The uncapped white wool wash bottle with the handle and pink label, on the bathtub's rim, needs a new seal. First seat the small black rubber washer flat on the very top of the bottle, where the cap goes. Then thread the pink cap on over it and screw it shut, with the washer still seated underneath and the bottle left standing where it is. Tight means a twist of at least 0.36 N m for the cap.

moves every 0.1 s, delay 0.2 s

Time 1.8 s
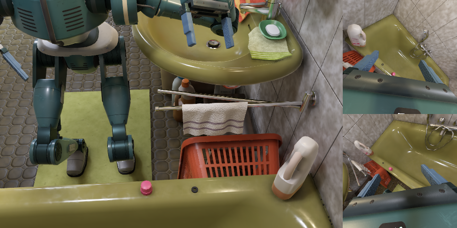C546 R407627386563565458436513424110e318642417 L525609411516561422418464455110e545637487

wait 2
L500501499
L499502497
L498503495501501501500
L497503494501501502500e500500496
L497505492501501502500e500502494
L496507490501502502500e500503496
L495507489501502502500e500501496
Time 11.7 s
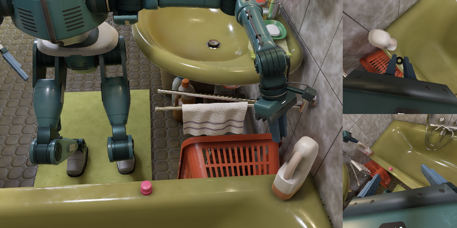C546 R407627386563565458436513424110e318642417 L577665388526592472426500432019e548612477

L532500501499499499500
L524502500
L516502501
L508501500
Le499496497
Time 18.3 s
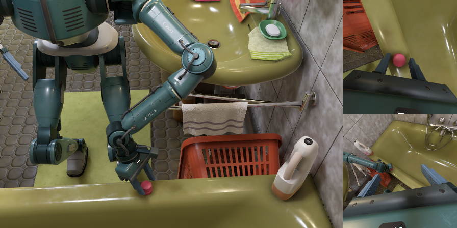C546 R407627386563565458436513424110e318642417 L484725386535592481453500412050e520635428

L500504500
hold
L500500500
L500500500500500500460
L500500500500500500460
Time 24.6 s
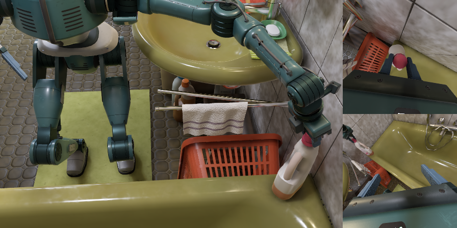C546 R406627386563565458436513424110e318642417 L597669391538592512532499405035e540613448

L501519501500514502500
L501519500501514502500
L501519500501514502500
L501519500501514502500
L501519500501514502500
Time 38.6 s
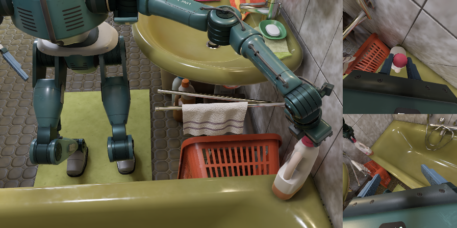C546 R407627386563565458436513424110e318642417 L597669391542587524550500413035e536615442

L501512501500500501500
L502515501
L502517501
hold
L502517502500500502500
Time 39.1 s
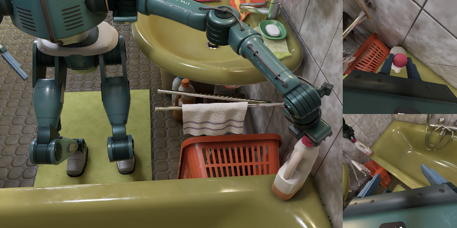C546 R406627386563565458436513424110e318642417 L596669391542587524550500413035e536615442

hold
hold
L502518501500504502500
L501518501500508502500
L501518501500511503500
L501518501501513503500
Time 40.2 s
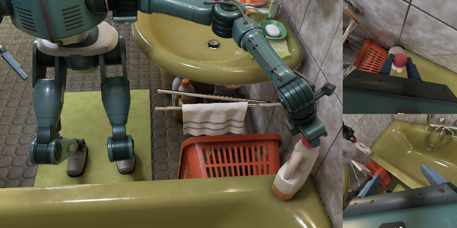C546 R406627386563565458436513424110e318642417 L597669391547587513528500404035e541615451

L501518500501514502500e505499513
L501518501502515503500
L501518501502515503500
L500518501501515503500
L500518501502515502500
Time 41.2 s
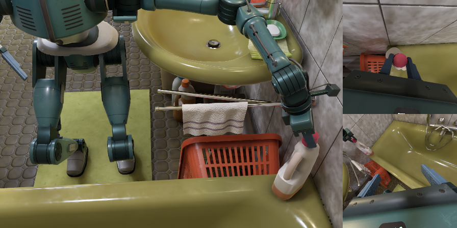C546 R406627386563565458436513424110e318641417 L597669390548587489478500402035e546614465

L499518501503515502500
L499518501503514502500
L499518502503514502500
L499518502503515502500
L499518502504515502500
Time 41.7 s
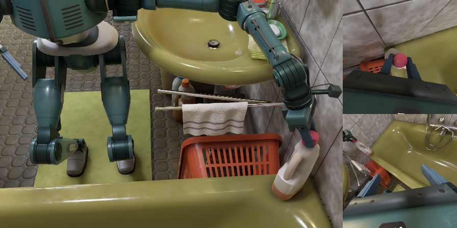C546 R406627386563565458436513424110e318641417 L597669389544587477454500411035e547614471

L499518502504515502500
L499518503504514502500
L499518503504514502500
L499518503504514502500
L499518503504513502500
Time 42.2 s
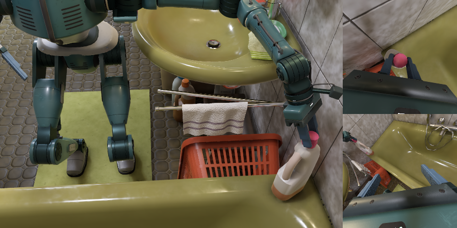C546 R406627386563565458436513424110e318641417 L596669388537586466433499425035e548614475

L499518503504511501500
hold
L500517504
hold
hold
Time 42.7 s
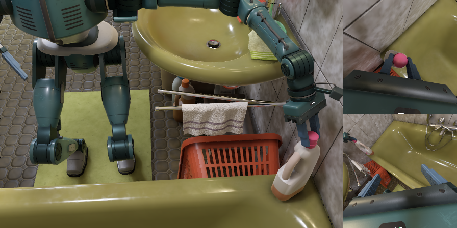C546 R406627386563565458436513424110e318641417 L596669388531586460421500439035e548614477

L500512504
L499508504504501501500
L500504504503501501500
L500501504502501501515
hold
L500500501
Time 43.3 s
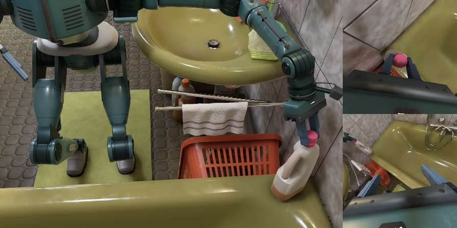C546 R407627386563565458436513424110e318641417 L596669389529587461420500440035e548614478

hold
L500500499500499500500
L501500500501494500500
L501500500503488502500
L500501500503480503500
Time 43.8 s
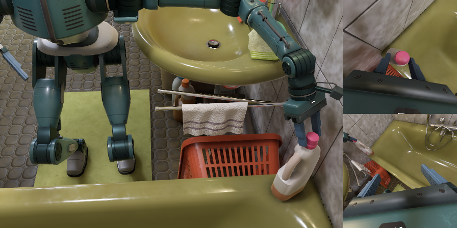C546 R407627386563565458436513424110e318641417 L596669389530588462421500439050e548613478

L501501501504474504500
L501501501504471505500
L501501501503469506500
Re500500499 L501501501503468506500e493496470
L501501501502469507500
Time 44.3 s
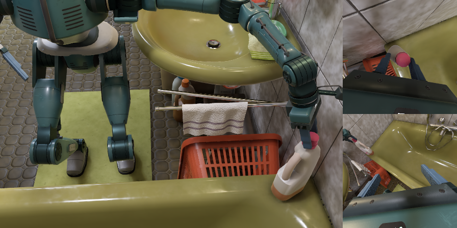C546 R407627386563565458436513424110e318641417 L596669390534592483455500411050e547614469

L501499501501471506500
L500501502501474506500
L500501501500480505500
L500501501500487503500
L500501501500494501500
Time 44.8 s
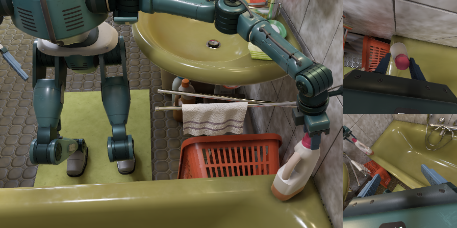C546 R407627386563565458436513424110e318641417 L597670391526597502508500400050e542613453

hold
hold
hold
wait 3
L501500497
L501500495500500500460
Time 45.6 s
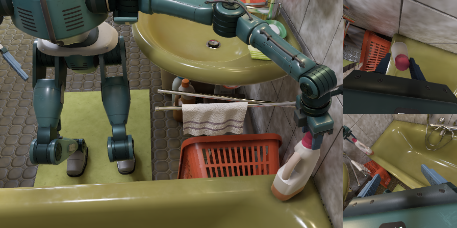C546 R407627386563565458436513424110e318641417 L596670391524597504516500401050e540613450

L500500496500500500460
L500500499500500500460
L500500500500500500463
hold
hold
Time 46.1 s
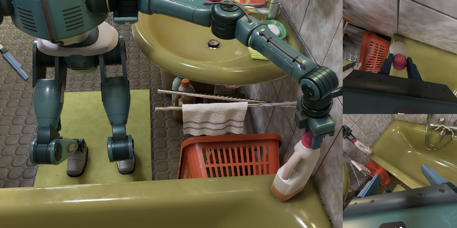C546 R407627386563565458436513424110e318641417 L597670389524597504516500401035e539614447

hold
L500503500
L500506500
L501509500
L501513500500500501500
L501516500
L501518500
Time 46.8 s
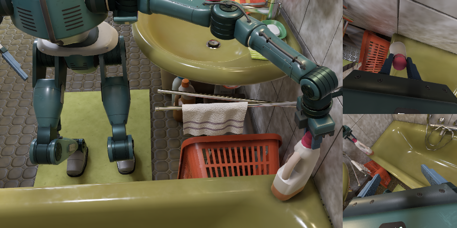C546 R406627386563565458436513424110e317641417 L597670389524597504516500401035e539614447

L501519500
L501519501501500502500
hold
hold
L501519502501504501500
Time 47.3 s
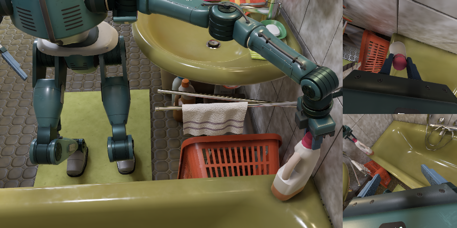C546 R406627386563565458436513424110e317642417 L597670389524597504516500401035e538614445

L500519502501507501500
L500519501501511501500
L501519501502514501500
L500519501502514501500
L500519501502514501500
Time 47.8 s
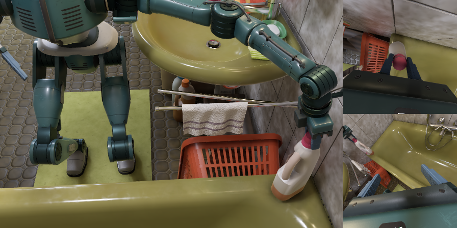C546 R406627386563565458436513424110e317642417 L597670389524597501505499400035e540614448

L501520501502515501500
L501520502502515502500
L501521502502514502500
L500521502502513501500
L500522502502512501500
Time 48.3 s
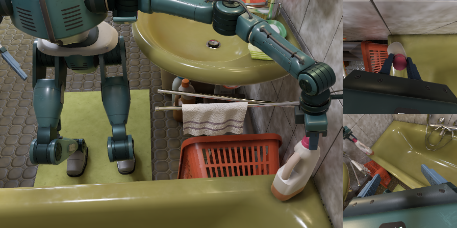C546 R406627386563565458436513424110e317642417 L597670388524597495481499402035e542614452

L501522502503511501500
L501522502503510501500
L500522502503510501500
L500522502503509502500
L501522502503509502500
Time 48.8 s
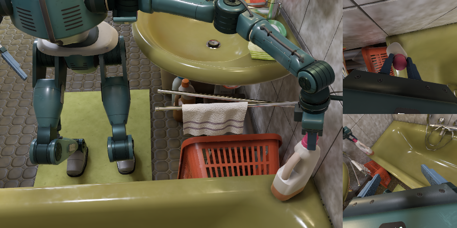C546 R406627386563565458436513424110e317642417 L597670388523597491465499406035e543615455

L501522503503509501500
L501522503503509501500
L501521503503508501500
L501521503503508501500
L501521503502508501500
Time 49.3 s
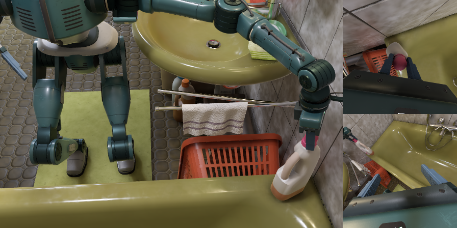C546 R406627386563565458436513424110e317641417 L596670388522597488454500411035e543615456

L501521502502507501500
L501521502503507501500
L501521502503507501500
L501521503503506501500
L501521503503506500500
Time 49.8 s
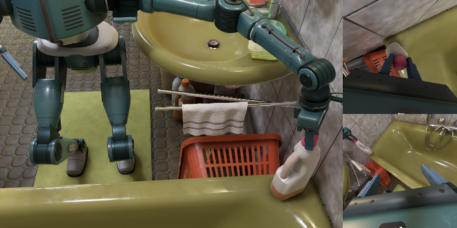C546 R406627386563565458436513424110e317641417 L596670388520597486446499416035e543615457

L501521503503505500500
hold
hold
L501515503e500499499
L501509503502503501500
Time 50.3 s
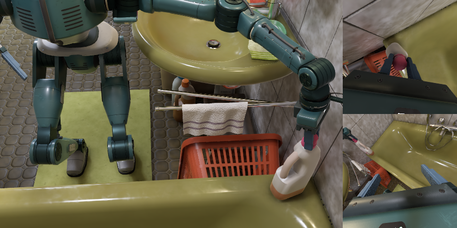C546 R406627386563565458436513424110e317641417 L596670388520597485442499418035e544615457

L501505503
L501501503501500500500
L502500502501497500500
L501500501501493500500
L500500500501490499500
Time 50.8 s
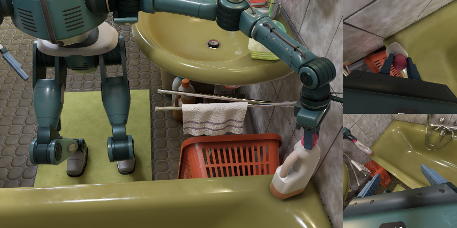C546 R407627386563565458436513424110e318642417 L596670388519597485441499419035e544614459

L500500500500488499500
L500500500499487500500
L500500500499487500500
L501500501500489500500
L500500501500492500519
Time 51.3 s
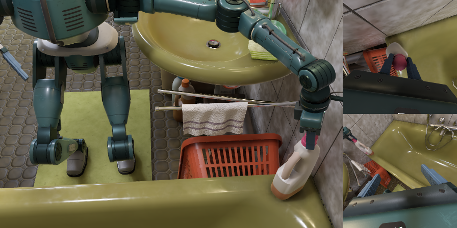C546 R407627386563565458436513424110e318641417 L597670388522597490459500409035e543614457

L500500500500495500500
hold
hold
L500499500
L500496500
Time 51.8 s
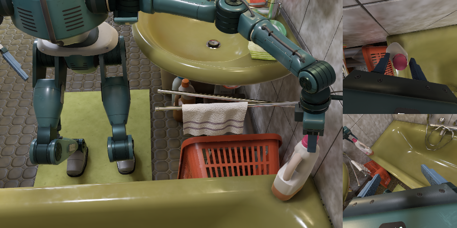C546 R407627386563565458436513424110e318641417 L597670389523597492469500405054e543614455

L499491501
L499484502
L497478503500500500516
L491473506
L485472511
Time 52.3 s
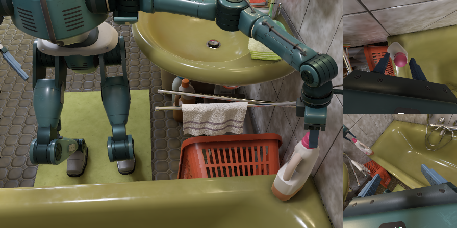C546 R407627386563565458436513424110e318641417 L596665389523597492469500405055e543613456

L477478517
L472486521
L474493520
L478498517
L483500513
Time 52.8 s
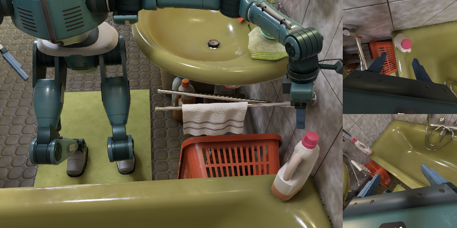C546 R407627386563565458436513424110e318641417 L585653397523597492469500405070e547610469

L488501509
L494501504
hold
L500501500500500500500
hold
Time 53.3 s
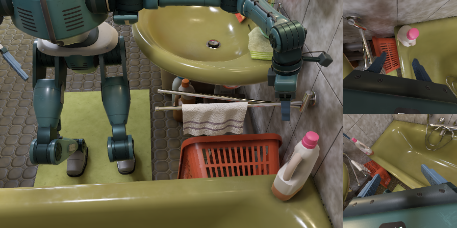C546 R407627386563565458436513424110e318641417 L579653402523597492469500405070e548611478

hold
L500500500
hold
hold
hold
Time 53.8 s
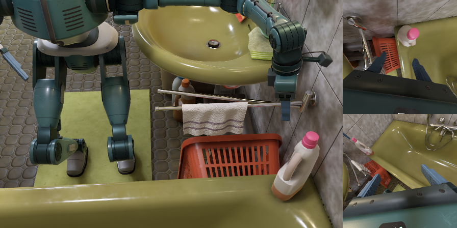C546 R407627386563565458436513424110e318641417 L579653402523597492469500405070e548611478

hold
hold
hold
hold
hold
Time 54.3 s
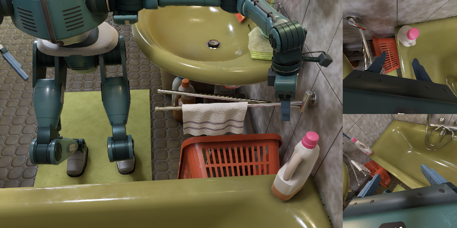C546 R407627386563565458436513424110e318641417 L579653402523597492469500405070e548611478

done
